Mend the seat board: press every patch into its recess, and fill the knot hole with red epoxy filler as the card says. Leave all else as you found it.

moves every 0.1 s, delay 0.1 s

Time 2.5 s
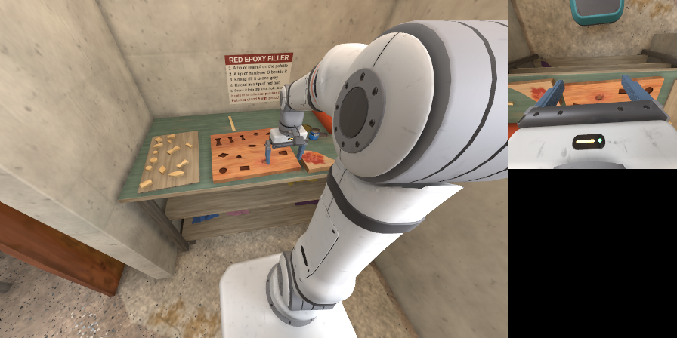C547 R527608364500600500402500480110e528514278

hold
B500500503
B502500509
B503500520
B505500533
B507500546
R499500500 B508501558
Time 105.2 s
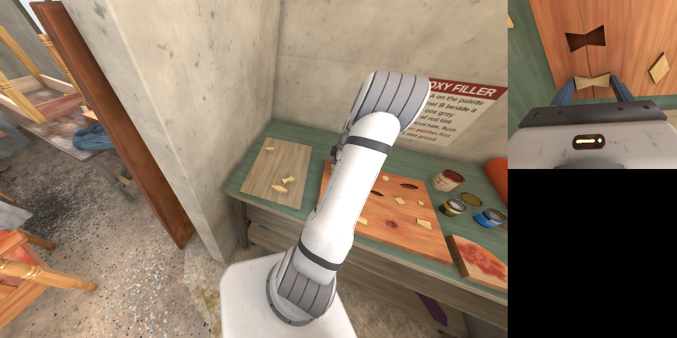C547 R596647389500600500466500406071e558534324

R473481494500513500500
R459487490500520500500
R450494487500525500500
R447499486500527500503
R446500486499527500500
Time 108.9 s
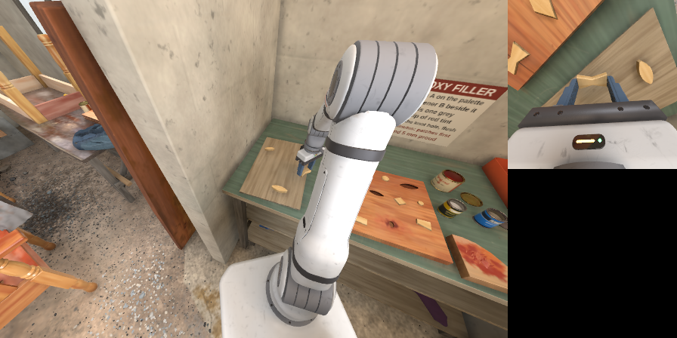C547 R559639378499600500419499442055e539521309

R553501507500479499500
R553500507500479499500
R553500507501480499500
R553501506501480500500
R553501506500480500500
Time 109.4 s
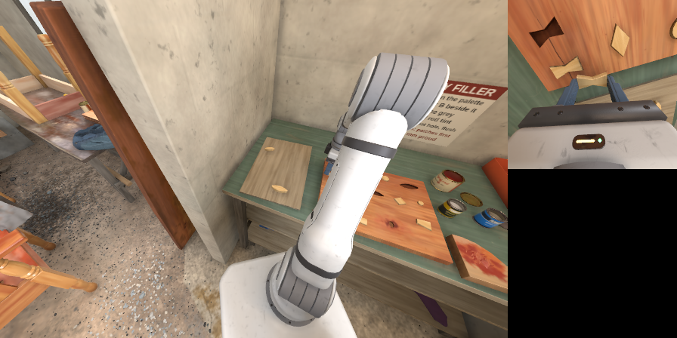C547 R587639381500600500446500416055e551526315

R550504507500482499500
R544506506500485499500
R531509504500491499500
R519510502501496500500
R508506501
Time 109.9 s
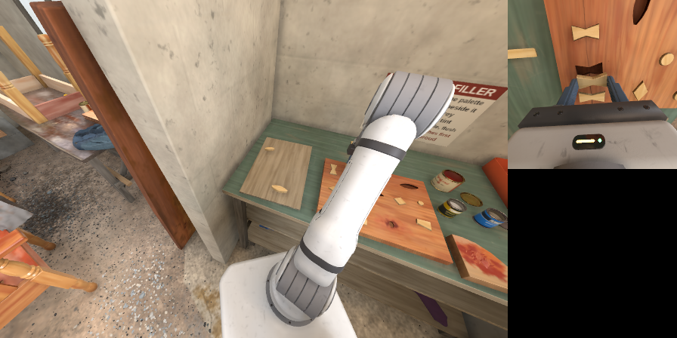C547 R611642384500600499473499404055e564534321

hold
R500500500500500499500
hold
hold
hold
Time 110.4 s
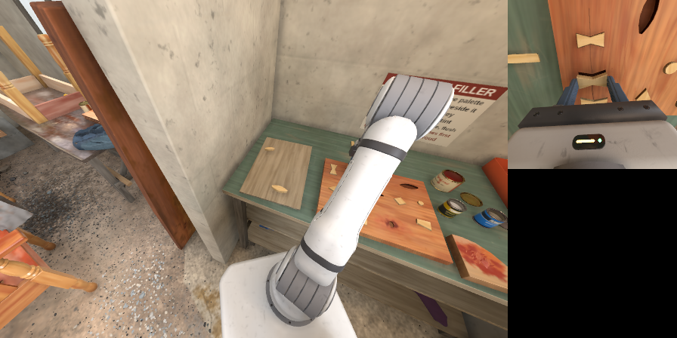C547 R614643384500600500474500404055e565535321

R499502500
R499504500
R499505500
R500505499
R500505499
R500504500
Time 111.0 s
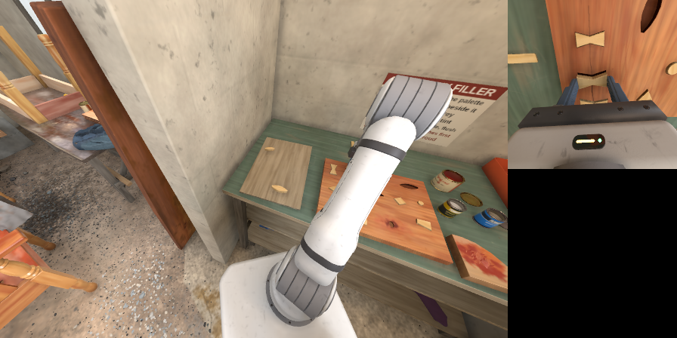C547 R613645384500600500474500404055e566536322

R500503500
R500503500
R500504500
R500504500
R500504500
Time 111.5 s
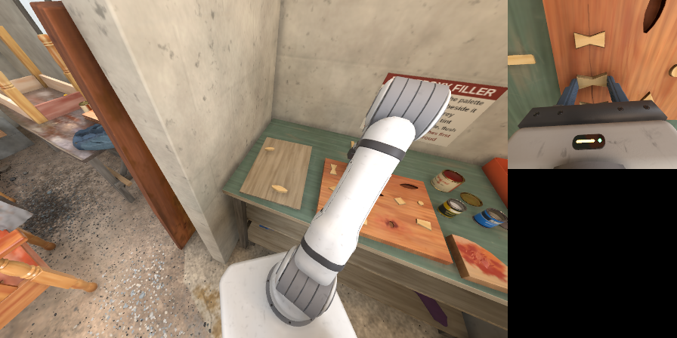C547 R613647384500600500474500404055e566537323

R500504500
R500505500
R500505500
R500500500
hold
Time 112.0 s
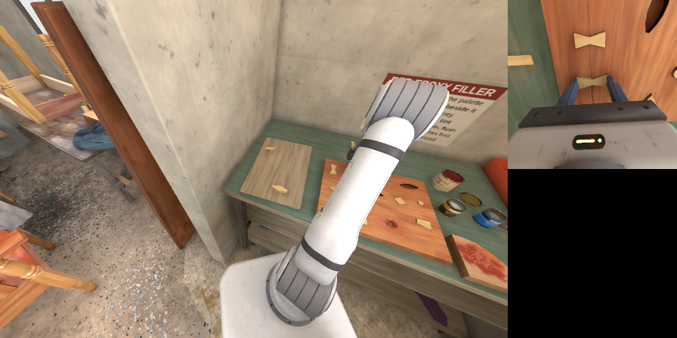C547 R614649384500600500474500404055e567537324

hold
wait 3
R500500500500500500510
R500500500500500500506
hold
hold
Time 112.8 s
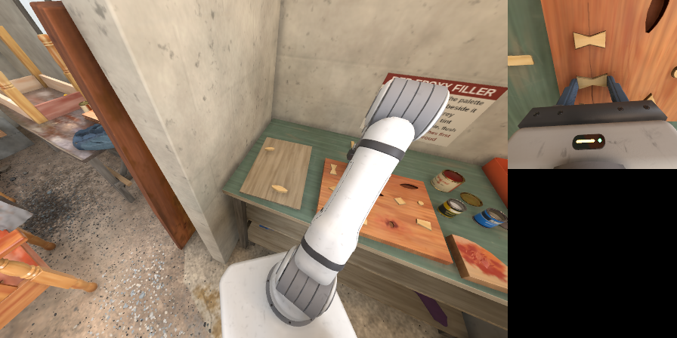C547 R613648384500600500474500404060e567537323

hold
R500494500
R499485500
R489480505500499500500
R474481513500497500500
R459488521500496500500
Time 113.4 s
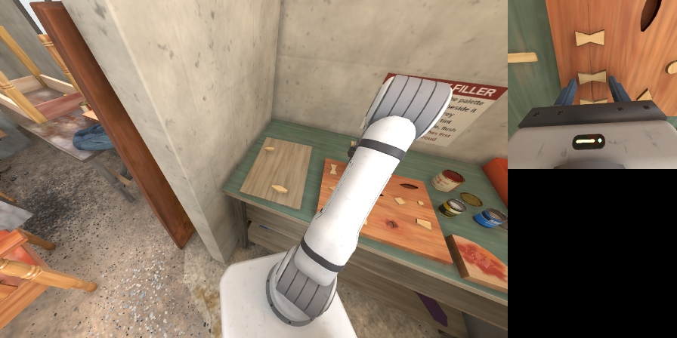C547 R612643385500600500474500403061e564535322

R449495526500495500492
R445499528500495501500
R444500528500495501489
R444500528500495500500
R443500528500495500497
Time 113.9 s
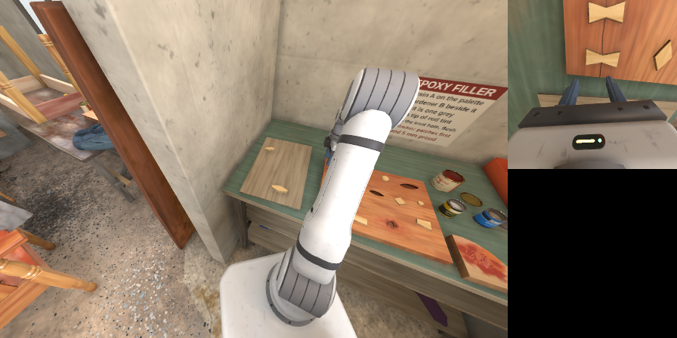C547 R586640398500600500482500402050e552533326

R443501529500495501500
R444500529500494501497
R444500528500494500500
R443500528500495500497
R443500528500495501500
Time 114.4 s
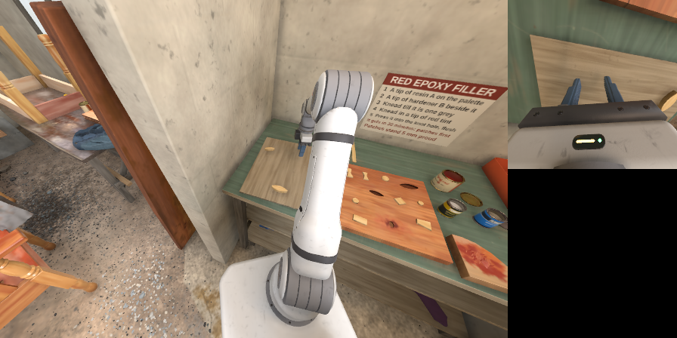C547 R556641414500600500493500400044e540537334

R444501529501495501500
R449503526501496501500
R456506522500497500500
R467507517500498500500
R478506512
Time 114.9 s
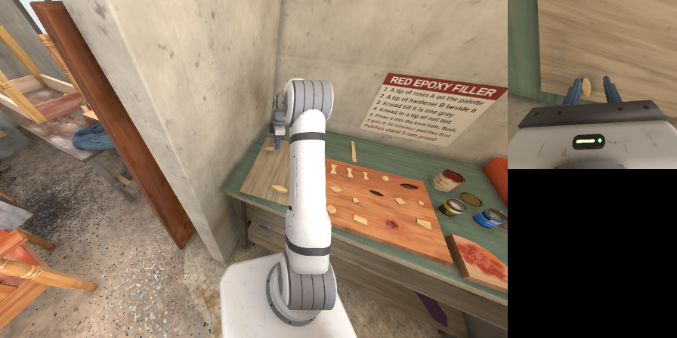C547 R528642428500600499500499400041e527545344

R489504505
R496501501
R499500500
hold
hold
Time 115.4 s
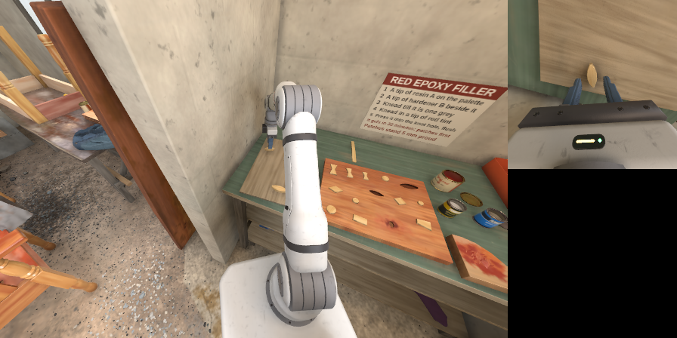C547 R522644431500600500501500400041e524548346

R500502500
R501506500
R501510500
R500511500
R500510499
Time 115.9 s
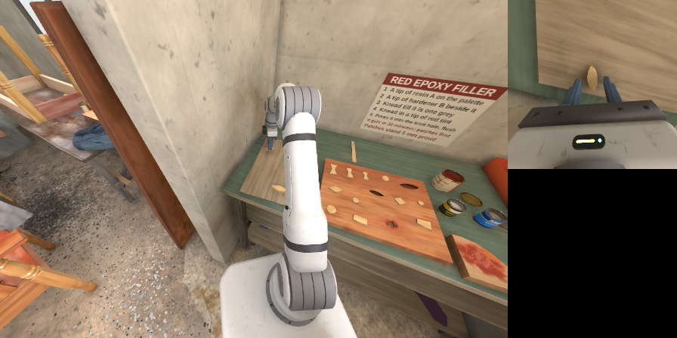C547 R522647431500600500501500400041e524548347

R500508499500500500469
R500505500
hold
R500500500
hold
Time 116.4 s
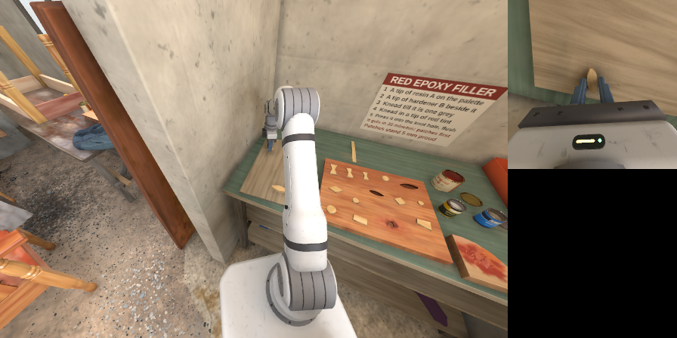C547 R522650431500600500501500400021e524550348

hold
hold
R500493500
R500484500
R508476494500501500500
R520472486500503500500
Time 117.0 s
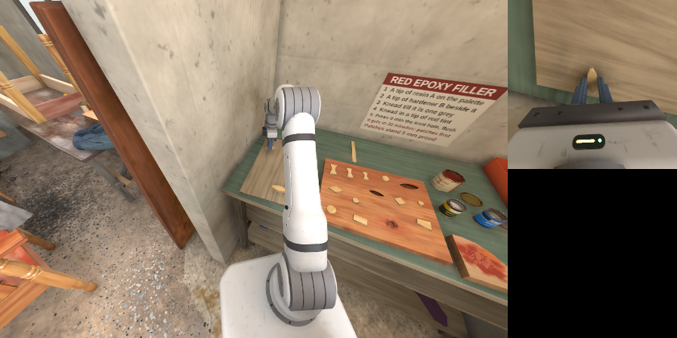C547 R522647431500600500501500400020e524549347

R535479476500505500500
R547490468500507500500
R553499464499508500500
R554500463499508500500
R554500462500508500500
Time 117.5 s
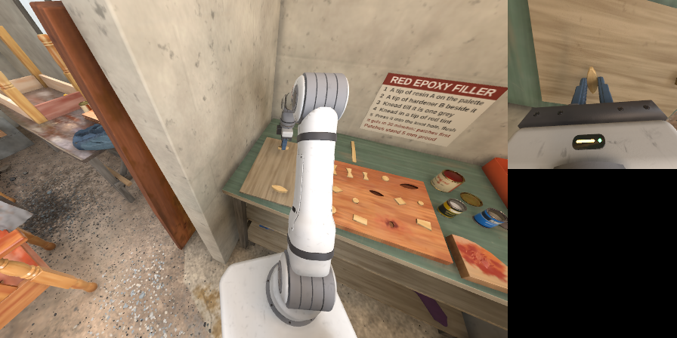C547 R541639418500600500491500400020e533537336

R555500462500508500500
R555500462500508499500
R554500463499507499500
R554499462499507499500
R555500463500508500500
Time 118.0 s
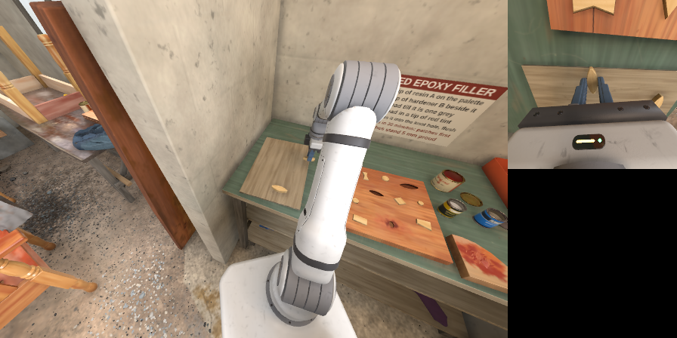C547 R570639397499600500477500403020e545530324

R555500463500508500500
R554500463499508499500
R554500463499508499500
R554500463500508499500
R555500462500508500500
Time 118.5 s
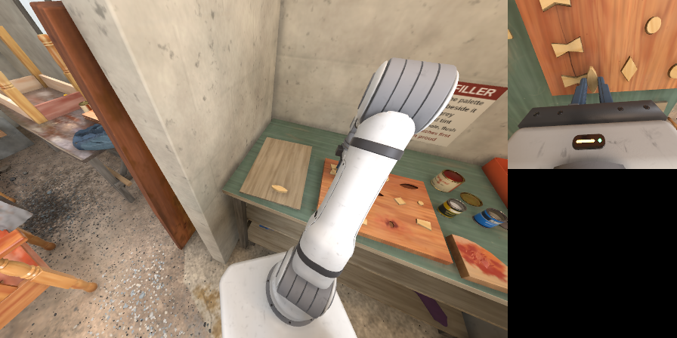C547 R598639377499600500463500407020e556528314

R555500463500508500500
R551502466499507499500
R544505470499505499500
R532508478499503499500
R521510486500502500500
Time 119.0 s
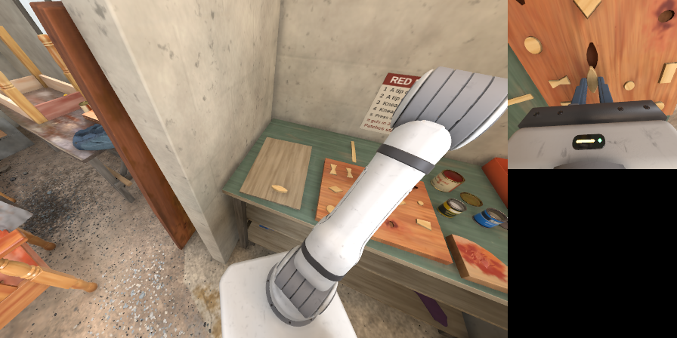C547 R625640358499600500451500413020e568529308

R510508493
hold
hold
R500500501
hold
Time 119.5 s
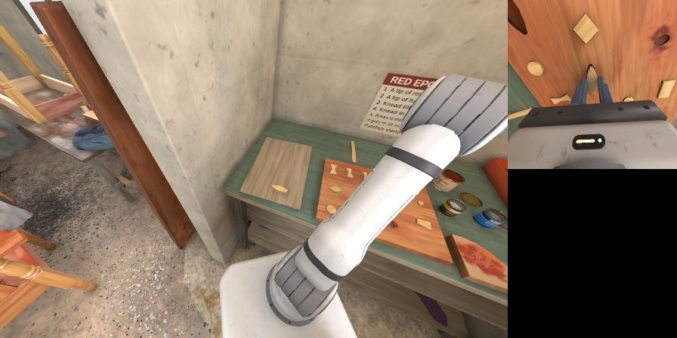C547 R631643354499600500450500414020e572531307

R500502501
R499504501
R499505501
R500505500
R500505500
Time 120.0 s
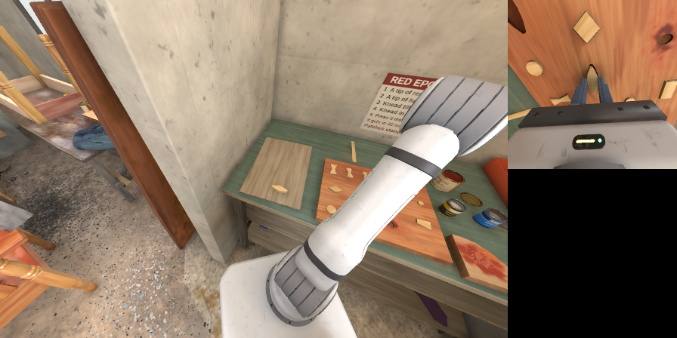C547 R631645355499600500450500414020e572532308

R500504500
R500503500
R500504500
R500505500
R499506501
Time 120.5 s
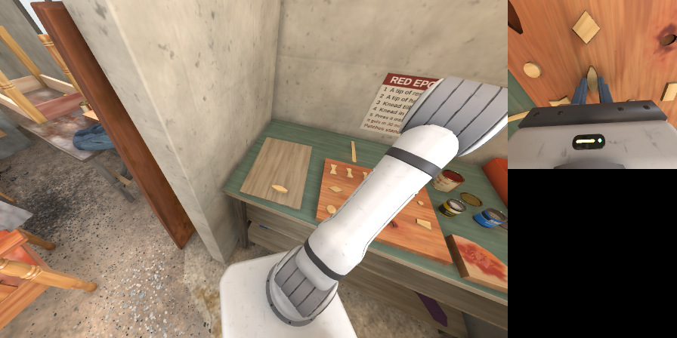C547 R631646355499600500450500413020e573532308

R499506501
R500500500
R499500501
R499500501500500500500
hold
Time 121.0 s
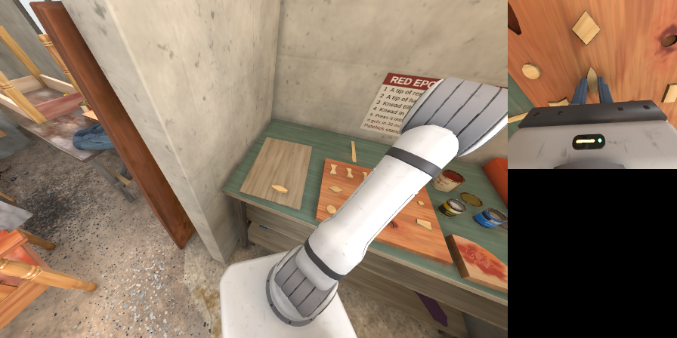C547 R631647354500600500450500413020e573532308

hold
hold
R499492501
R497485500
R490484495
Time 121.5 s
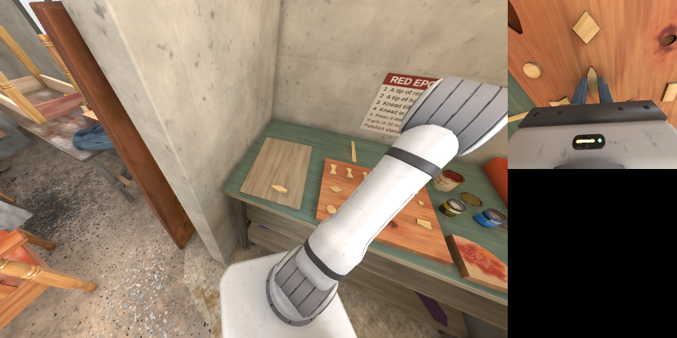C547 R631645354500600500450500413020e573532308

R484490489500499500500
R485499490
R489506493
R495507497
hold
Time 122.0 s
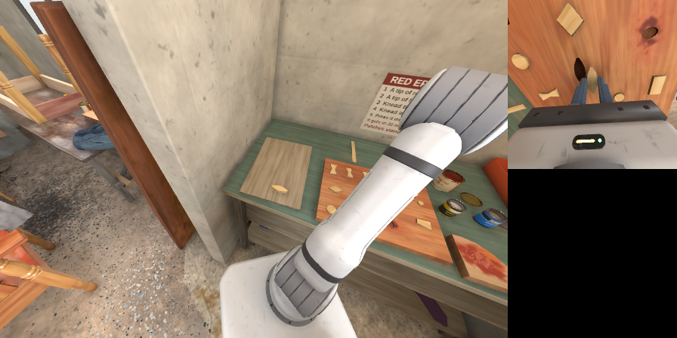C547 R625644351500600500451500413020e568528304

hold
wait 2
R500502500
R500504500
R500505500
R500505500
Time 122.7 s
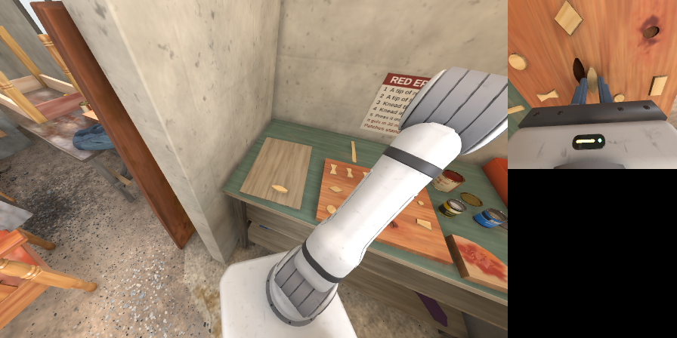C547 R625645351500600500451500413020e568528305

R500505500
R500506500
R500506500
R500500500
hold
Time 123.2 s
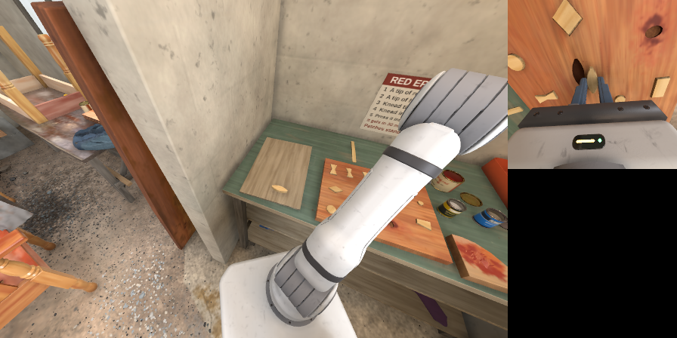C547 R625646351500600500451500413020e569529306

hold
hold
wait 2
R500499500500500500510
R500500500500500500509
hold
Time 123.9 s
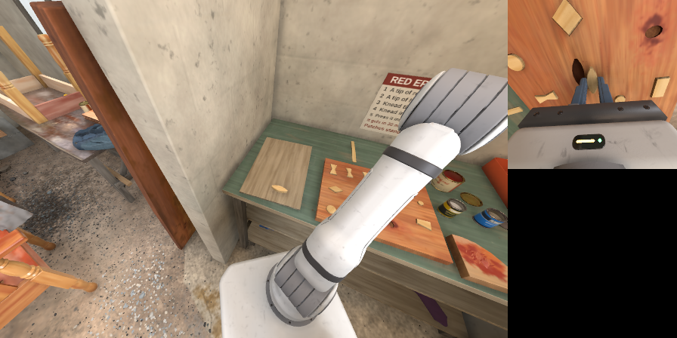C547 R624646351500600500451500413022e569529305

R500500500
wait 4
R500500500500500500481
hold
hold
hold
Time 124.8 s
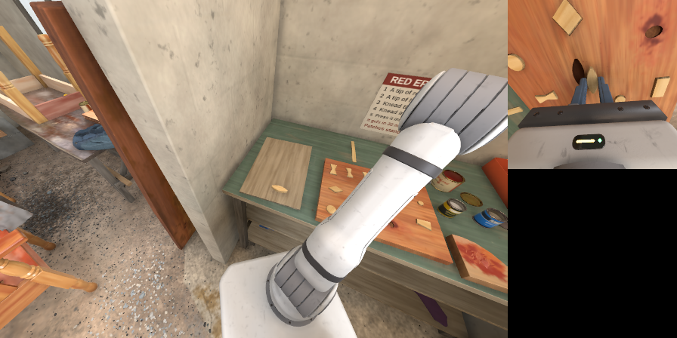C547 R625646351500600500451500413021e569529305

R500497500
R501492500
R505490503
R512494507
R516498509
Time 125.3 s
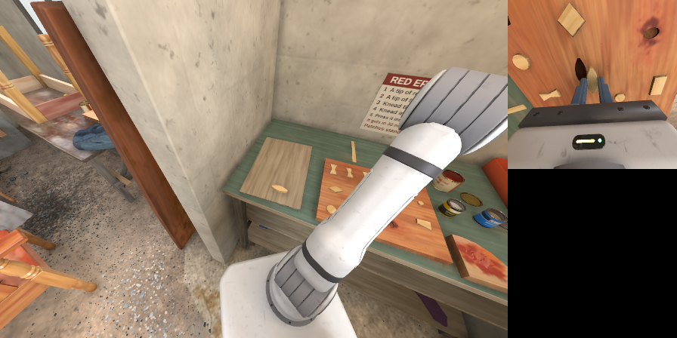C547 R626643352500600500451500413020e568528305

R514500508
R509500505
hold
hold
hold
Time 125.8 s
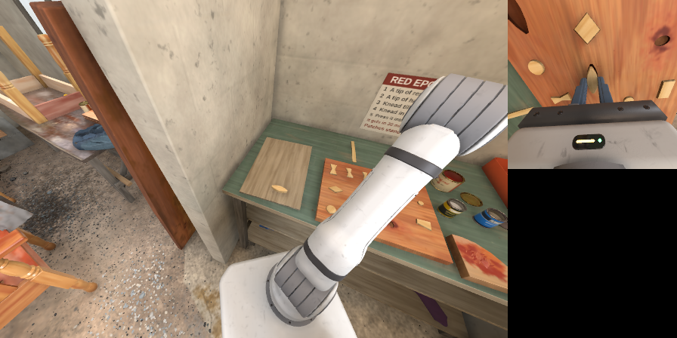C547 R631643354500600500451500413020e572531307

R500501500
R500503500500501500500
R500505500
R500506500
R500505500
R500504500
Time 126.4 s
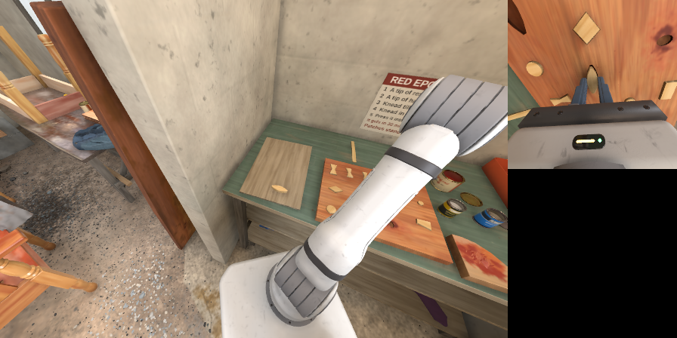C547 R631645354500600500450500413020e572532308

R500503500
R500504500
R499504500
R500504500
R500504500
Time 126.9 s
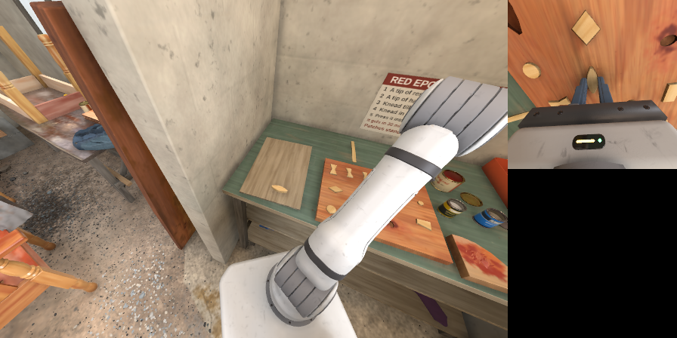C547 R631647354500600500450500413020e573532308

R500504500
R500504500
R500505500
R500506500
R500500500
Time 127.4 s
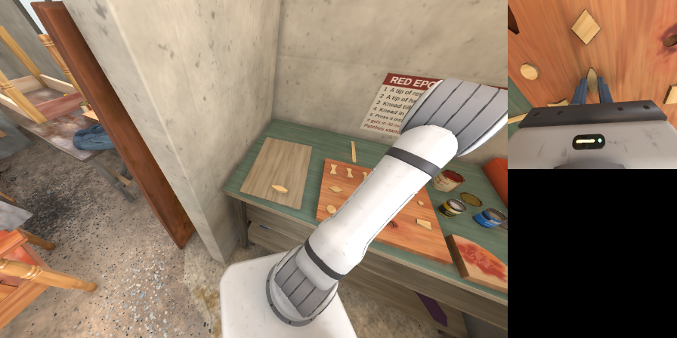C547 R631648355500600500450500413020e574533309

hold
hold
hold
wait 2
R500500500500500500510
R500500500500501500507
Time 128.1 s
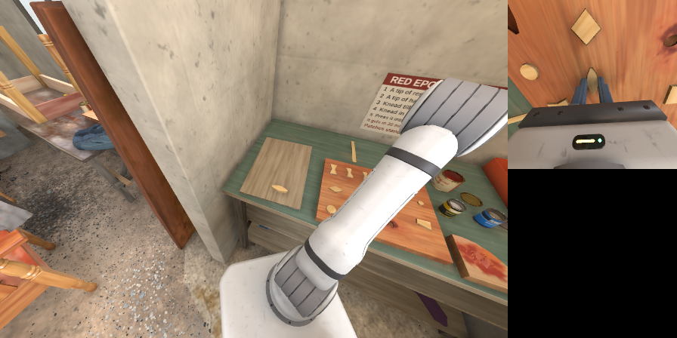C547 R631648354500600500450500413020e574533309

hold
hold
R500497500
R499489500
R494482500
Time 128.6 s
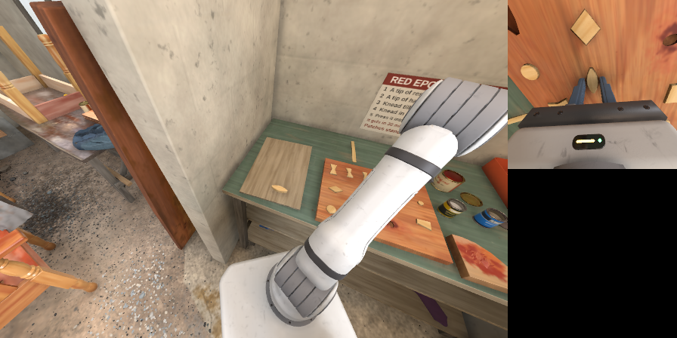C547 R631648354500600500449500414027e574533309

R479480501500499500500
R462484502500498500504
R448491504500498500500
R440498504500498500507
R437501505500498500500
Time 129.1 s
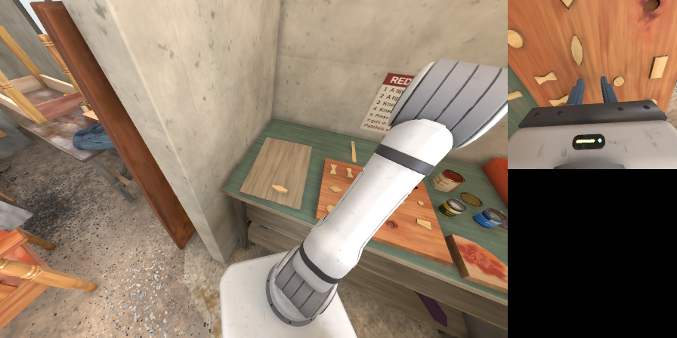C547 R613640356500600500451500413034e563526305

R436500505500498500500
R436500504500498501500
R436500504500498501505
R436500504500498501500
R436500505500497501500
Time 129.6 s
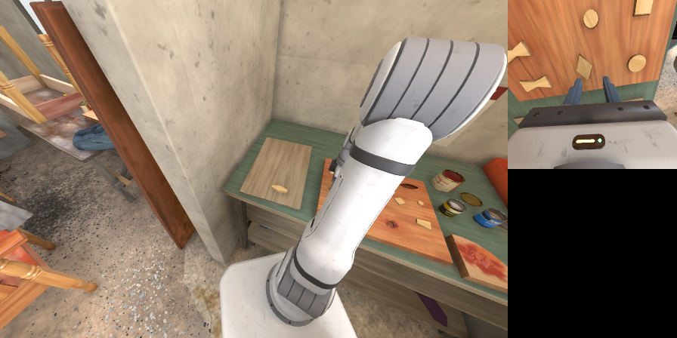C547 R579640358501600500454500411039e546519300

R437501505
R437501505500498501505
R436500504500498501500
R438501504500498501500
R445504504
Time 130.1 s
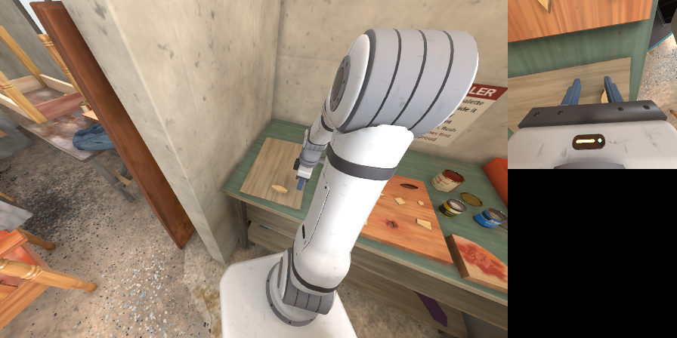C547 R546641361501600500458500409044e534517297

R455507504500499501500
R468507503
R480506502
hold
R498501500
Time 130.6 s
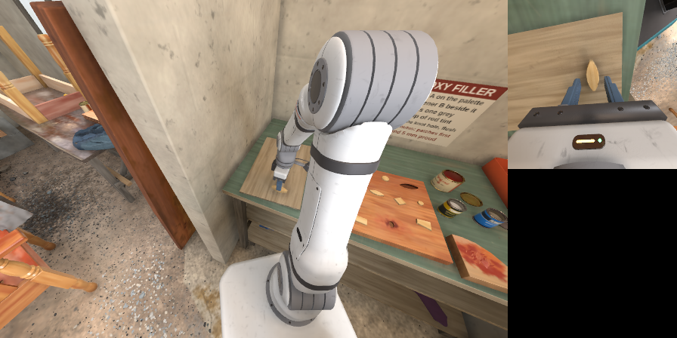C547 R528644363500600500459500409044e528517299

R500500500
hold
R500501501
R500505500
R500508500
R500510500
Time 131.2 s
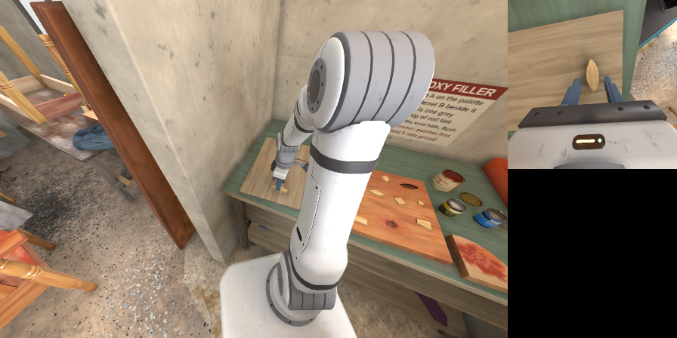C547 R528645363500600500459500409044e528518300

R500510500
R500509499
R500507500500500499472
R500504500
R500502500500500500500
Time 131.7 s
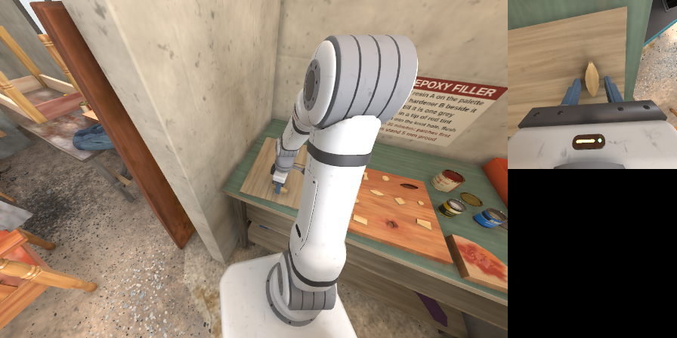C547 R528650363500600500459500409044e527519304

R500500500
hold
hold
R500497500
R500489500
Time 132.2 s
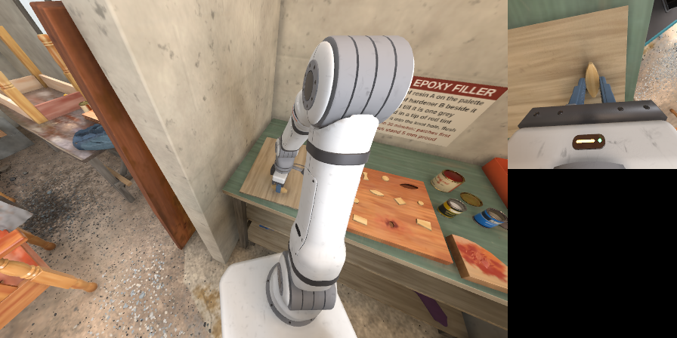C547 R528650363500600500459500409026e527519305

R504480500
R515473500500499500500
R529474500
R547484500500498500500
R560495501500497500500
